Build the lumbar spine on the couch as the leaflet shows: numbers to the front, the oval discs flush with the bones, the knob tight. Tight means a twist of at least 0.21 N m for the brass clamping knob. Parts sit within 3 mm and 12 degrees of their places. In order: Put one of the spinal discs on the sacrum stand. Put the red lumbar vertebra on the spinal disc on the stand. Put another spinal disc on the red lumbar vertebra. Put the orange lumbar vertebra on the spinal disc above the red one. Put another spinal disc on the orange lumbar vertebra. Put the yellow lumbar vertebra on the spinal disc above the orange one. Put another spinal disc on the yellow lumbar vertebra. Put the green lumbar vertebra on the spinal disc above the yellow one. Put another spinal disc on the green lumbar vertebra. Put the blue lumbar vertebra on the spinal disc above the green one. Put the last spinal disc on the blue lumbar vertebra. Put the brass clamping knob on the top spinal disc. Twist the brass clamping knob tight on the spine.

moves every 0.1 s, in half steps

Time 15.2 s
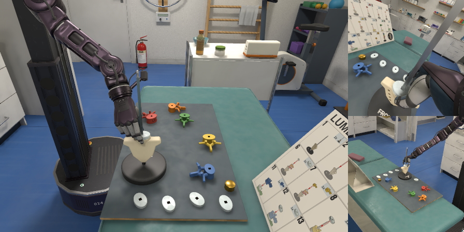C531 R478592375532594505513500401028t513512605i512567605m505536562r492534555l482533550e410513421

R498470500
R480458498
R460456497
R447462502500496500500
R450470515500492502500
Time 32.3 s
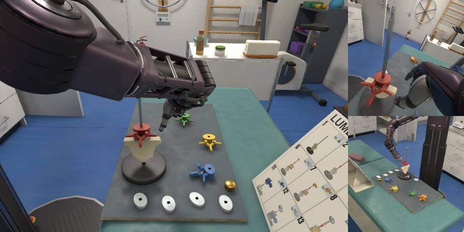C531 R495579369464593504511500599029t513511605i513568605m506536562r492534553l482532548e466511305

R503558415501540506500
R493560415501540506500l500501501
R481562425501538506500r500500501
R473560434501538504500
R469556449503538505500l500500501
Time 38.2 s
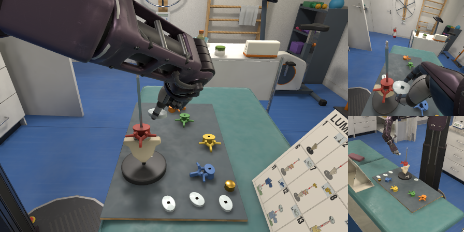C531 R493563361455588512532504595018t513517605i512558605m506537553r492536547l481535543e463494294

R475394548502464500500
R465400548504466501500
R452410550504466501500
R448426551506468501500
R458456543504476501500
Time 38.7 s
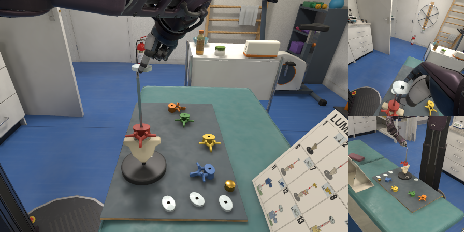C531 R482538374454589499499501600018t513517605i512558605m506537553r492536547l481535543e467491296

R471486533504484501500
R487502518502492500500t501512497i502489497m500501499
R495502507t500508499i501493499
R498500502t500506499i501494499m500500501
Rr500500501l501500501
hold
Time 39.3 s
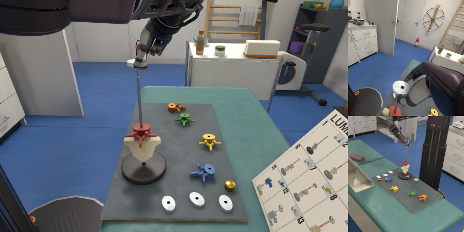C531 R479538376454589497494500600019t513516605i513559605m506538553r492536547l481535543e469495299

hold
R499510504500496500500
R499520506
R499528506500496500500
R497530504
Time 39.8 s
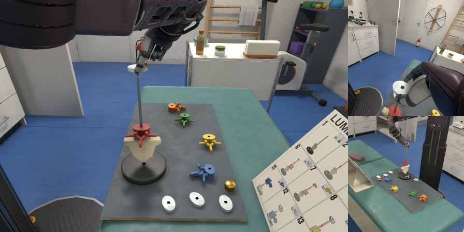C531 R480542377453588496492500600019t513516605i513559605m506538554r492536548l482535544e469498300

R498532502
R498536502e499508504
R498554502
R500572502
R500586502
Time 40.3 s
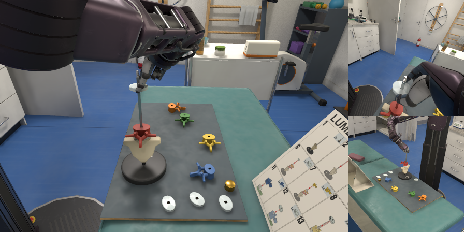C531 R479556377453588496492500600020t513516605i513559605m506538554r492536548l482535544e468503302

R500590502t501509499i501493499
R497592504t501510498i501491498
R497590504t501512498i501490498m500500499r500500499l500500499
R498578502t501514497i501489497
R498564502t501515497i501488497
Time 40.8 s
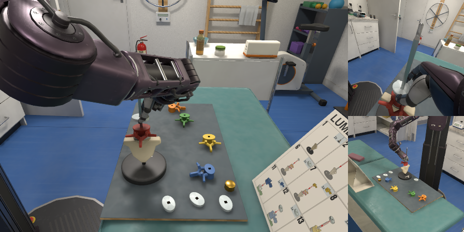C531 R479578377453588496492500600019t513516605i513558605m506538553r492536547l482535543e465516309

R498542502t501516496i502487496
R498524502t501512498i502490498
R500510502t500504499i501497499
Rt500499500i500501500
Rt500497500i499503500
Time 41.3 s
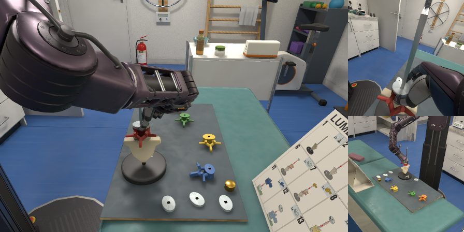C531 R479583377453588496492500600021t513515604i513559605m506538553r492536547l482535543e464519311

Rt500495500i500505500
Rt500495500i500507500m500499504r500500503l500500502
R498500502t499498500m500499506r500499503l500499503
Rt499501500m500499506r500498506l500498505
Rm500500505
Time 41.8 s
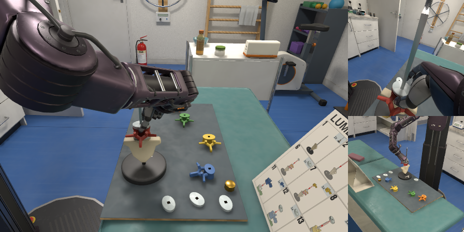C531 R479583377454588496492500600027t513511604i513566605m506536559r492534552l482533547e464519311

Rr500500503l500500502
Rm500500502r500500502l501500501
Rl501500501
hold
Rm500500501r500500501l500500501
R500490502l500500501
R502476500
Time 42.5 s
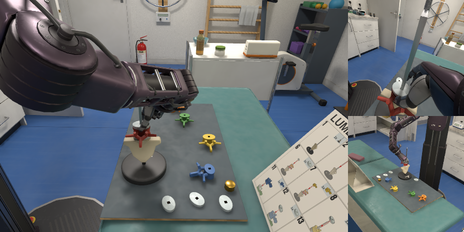C531 R479582377454588496492500600027t512512604i513566605m506536562r492534555l482533550e464519311

R514462501
R538454505
R550458505
R546472506e523488518
R530484505e520488514
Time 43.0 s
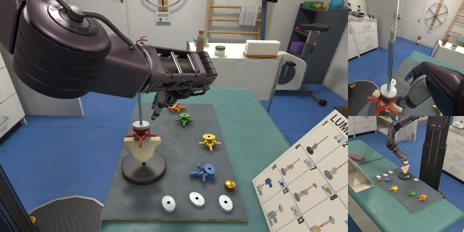C531 R489573378453588496492500600027t512512604i513566605m506536562r492534555l482533550e468515312

R514492503
R502498500
hold
hold
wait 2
B502502501
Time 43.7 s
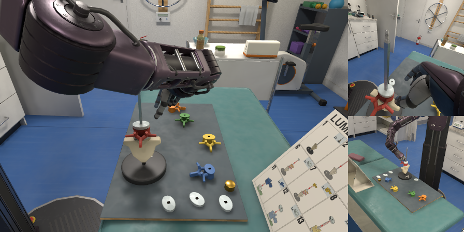C531 R490572378453588496492500600027t512512604i513566605m506536562r492534555l482533550e469514313

B508507503
B517515505
B527523507
B535529510
B541535512
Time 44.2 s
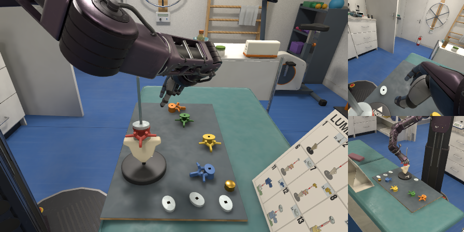C531 R494572397454588495489500599027t512512604i513566605m506536562r492534555l482533550e474514329

B545539514
B548542514
B550543515
B548542515
B545539514
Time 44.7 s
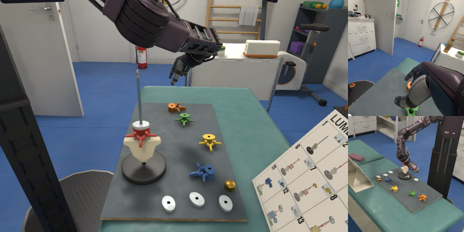C531 R500573438454588492483500599027t512512604i513566605m506536562r492534555l482533550e484514367

B541535512
B536531511
B528525509
B520517506
B511509503
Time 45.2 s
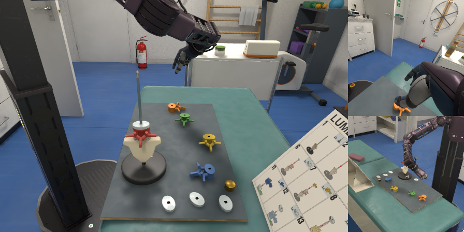C531 R503572462454588491480500598027t512512604i513566605m506536562r492534555l482533550e490514394

hold
hold
hold
hold
hold
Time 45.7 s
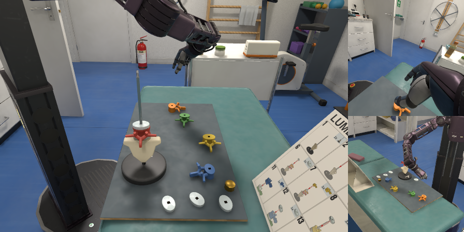C531 R503572461454588491480500598027t512512604i513566605m506536562r492534555l482533550e490514395

hold
hold
hold
R500510502500502498500t500492500i500508500
R503526505501504494500
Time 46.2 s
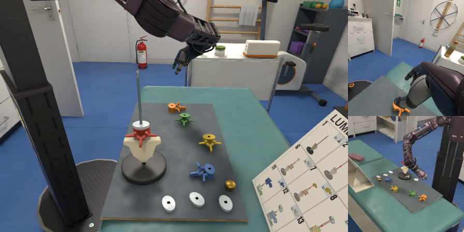C531 R503574462455589492481500598032t512508605i513571605m506536562r492534555l482533550e490515395

R501554508501506492500
R497578514502506490500
R494596519502506490500
R494602521502506488500
R494600521501508486500
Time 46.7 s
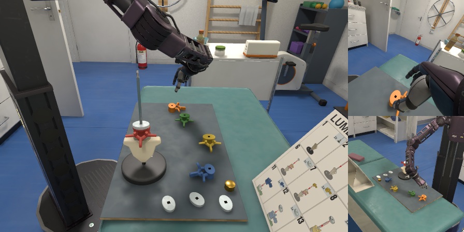C531 R503596466462592496487499599039t512504604i513574605m506536562r492534555l482533550e485525403

R494590521501510486500
R497568516500508488500
R500544512500506490500
R501520506
hold
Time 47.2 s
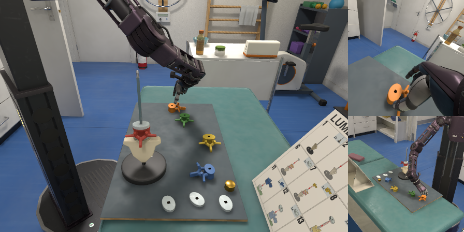C531 R503609469469595498492500600039t512504604i513574605m506536562r492534555l482533550e481532410

hold
hold
hold
R494510501
R487522502
R486536501
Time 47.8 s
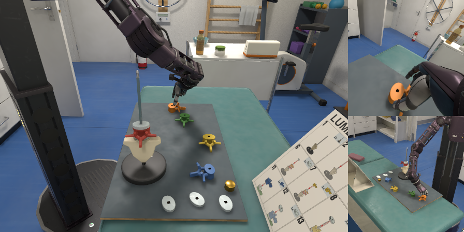C531 R502612469469595498492500600039t512504604i513574605m506536562r492534555l482533550e480533411

R487544502
R494542501
R498532502
R498518500
hold
